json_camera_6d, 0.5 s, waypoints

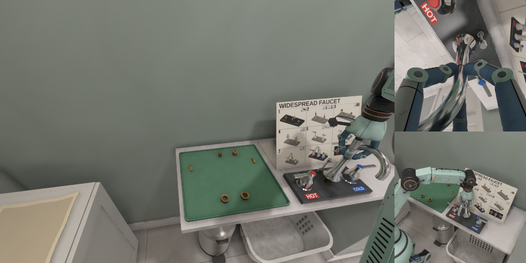R 528 81 569, 1 83 55, 78 -36 52, 13, tips 0 -12 145, 11 7 145, -16 9 145. Base. Camera 604, 0 -78 -63
{"arm": {"position": [0.528, 0.081, 0.569], "rotation": [-0.626, -0.425, 0.653, 0.779, -0.356, 0.515], "gripper": 0.013, "thumb": [0.000, -0.012, 0.145], "index": [0.011, 0.007, 0.145], "middle": [-0.016, 0.009, 0.145]}, "base": [0.000, 0.000, 0.000]}

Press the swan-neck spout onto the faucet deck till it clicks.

{"arm": {"position": [0.528, 0.092, 0.577], "rotation": [-0.626, -0.424, 0.655, 0.780, -0.355, 0.515], "gripper": 0.034, "thumb": [-0.001, 0.020, 0.121], "index": [-0.024, -0.014, 0.112], "middle": [0.023, -0.015, 0.107]}, "base": [0.000, 0.000, 0.000]}
